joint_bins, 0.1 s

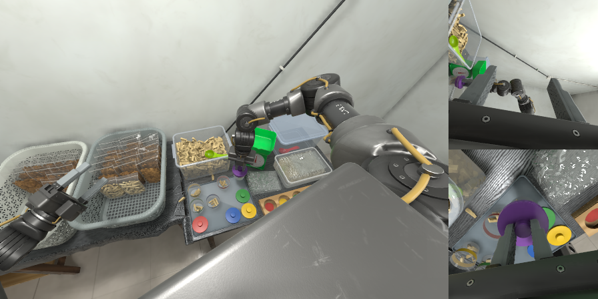R joints 74 44 -107 101 -64 -14 9, 444 -315 156, -4 3 -100, -70 -71 0, 22. L joints 10 21 10 115 -66 3 133, 512 166 411, 50 -86 0, 0 0 100, 75. Torso joints 900. Base. Head -30 52. Camera 115 -38 838, 53 -31 -79, -50 -87 0

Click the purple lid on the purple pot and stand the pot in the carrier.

128 128 128 128 128 128 128 0 128 128 128 128 128 128 128 173 128 128 128 128 128 128
